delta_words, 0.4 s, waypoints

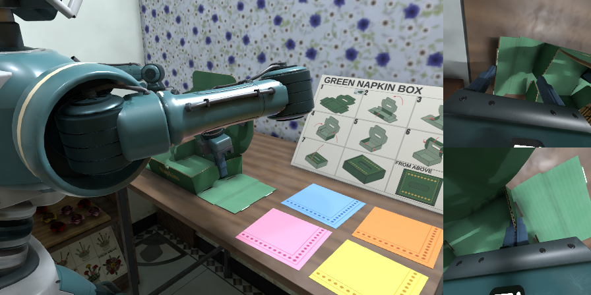R -3 394 815, 19 97 12, 50 0 -87, 2. L -190 353 996, 14 98 -13, 69 -19 -70, 87. Base. Camera 421, 0 37 93, 100 1 0

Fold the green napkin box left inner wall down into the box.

R right 1 down 11 near 1 tipnear 1 tipleft 1 close 2 L left 9 down 9 away 11 tipaway 0 close 1
